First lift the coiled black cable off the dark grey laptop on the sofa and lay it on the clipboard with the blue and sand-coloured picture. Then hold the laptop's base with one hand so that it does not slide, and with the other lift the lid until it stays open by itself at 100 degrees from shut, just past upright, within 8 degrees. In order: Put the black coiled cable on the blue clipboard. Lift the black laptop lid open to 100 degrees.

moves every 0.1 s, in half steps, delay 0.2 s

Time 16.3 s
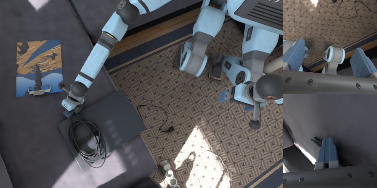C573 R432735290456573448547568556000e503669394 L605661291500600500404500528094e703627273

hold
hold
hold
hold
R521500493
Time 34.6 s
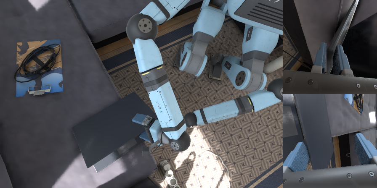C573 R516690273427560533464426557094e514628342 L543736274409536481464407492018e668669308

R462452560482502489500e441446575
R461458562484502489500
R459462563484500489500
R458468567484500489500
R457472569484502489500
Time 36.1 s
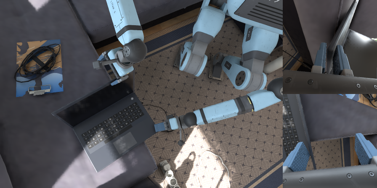C573 R484672324449586496449473581094e482610419 L543736274409536481465407492018e668669309

hold
hold
R511474499 L501500498499498498522
R525450493501502498500
R546450476497508495500
R565466456496514493500 L500502500501500498500
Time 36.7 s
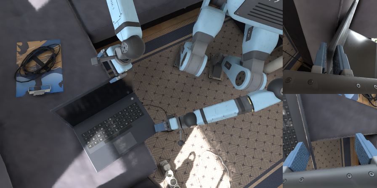C573 R484670326449586495449474582094e482610422 L543736274409536481465407492018e668669309

R577480443496518491500
R582492438496522491500 L504500501
R581506436495524488500 L521492506
R579518435493524488500 L542484512
R576534439495522490500 L557472512
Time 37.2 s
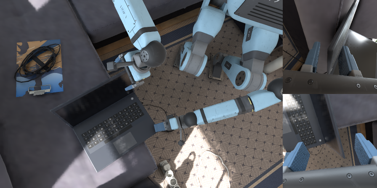C573 R502662314455589499459480589094e483608405 L544736274409537480464407492040e669670308

R572548439495522488500 L567464513
R564562444493522488500e525514420 L577456514
R557570448493522490500e527516427 L583448516
R554572449495522490500 L585444516
R554576451495520488500 L580448517
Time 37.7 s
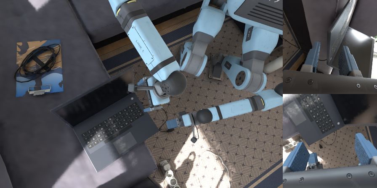C573 R522673296465594503479489597094e488612380 L560728278410538480463407492040e696690312

R554576451493520488500 L566456515e574512503
R554576451493520490500 L548468514
R554576449495520490500 L524484509
R552576450495522490500 L507496504
R542578456493522490500e539544459
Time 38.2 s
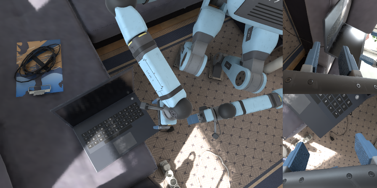C573 R538694282476597504499495600094e498623362 L580715282409538480463407492040e719696315

R533582466493520490500e534542470 L500500500
R516576480495518490500
R502566492496514493500
R496536499497508497500
R498510499
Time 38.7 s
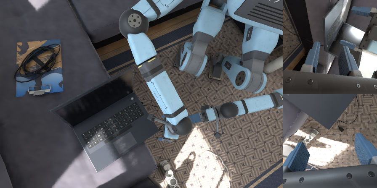C573 R548716272486599504519499598094e508636352 L581715282409537480463407492040e720696315

hold
hold
R493524502
R487546502499498498500
R484558504
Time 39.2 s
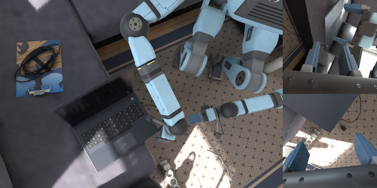C573 R548720271488599503523500597094e509639352 L581715282409537480463407492040e720696315

R484554504
R484544504
R482532503
R482516505e497500503
R479504507
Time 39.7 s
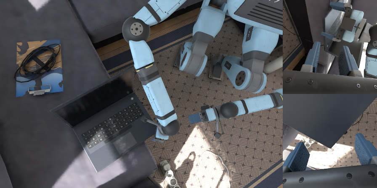C573 R544734272489599503522500598094e511645353 L581715282409537480463407492040e720696315

R471498506
R458500509
R449500510500504500500
R442500512
R438500513501504502500
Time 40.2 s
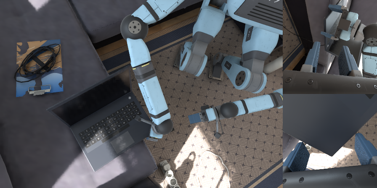C573 R537736274489599502521500598094e508645356 L581715282409537480464407492040e720696315

R440500512501504502500
R440500512e484490518
R440500514500504500500e484490518
R440500514e484492518
R444500513499504502500
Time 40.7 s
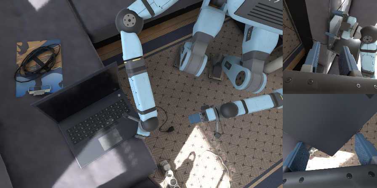C573 R522736277489599503523500597094e504644361 L581715282409537480464407492040e720696315

R456500508
R467500507
R480500505
hold
hold
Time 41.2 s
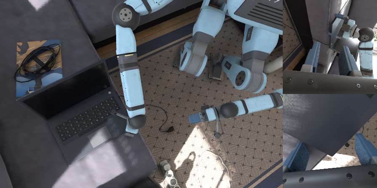C573 R510736279490599503524500597094e501643365 L581715282409537480464407492040e720696315

hold
hold
R513488498
R528474496
R536450498500502500500
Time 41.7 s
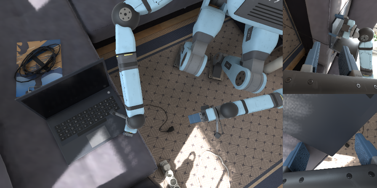C573 R509736280490599503524500597094e501643365 L581715282409537480464407492040e720696315

R536434504
R536422506e483460508
R538418505
R536420504
R534426506
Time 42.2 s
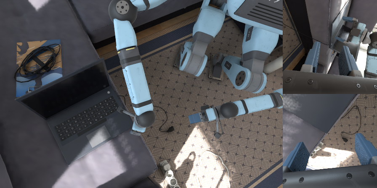C573 R519721280489599503525500597094e498636367 L581715282409537480464407492040e720696315

R528440504
R520456504
R510478503
R504494499
hold
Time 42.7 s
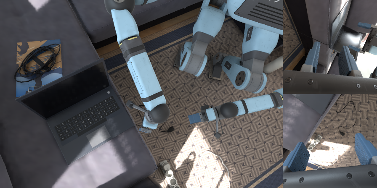C573 R527703281489599503526500597094e495629369 L581715282409537480464407492040e720696315

R500500500
hold
hold
hold
hold
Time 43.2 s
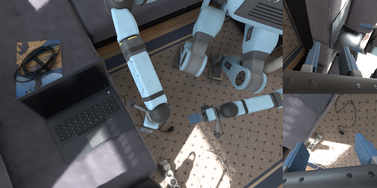C573 R527702281489599503526500597094e495628369 L581715282409537480463407492040e720696315

hold
hold
hold
hold
hold
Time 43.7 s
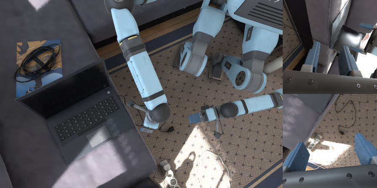C573 R527702281489599503526500597094e495628369 L581715282409537480463407492040e720696315

done
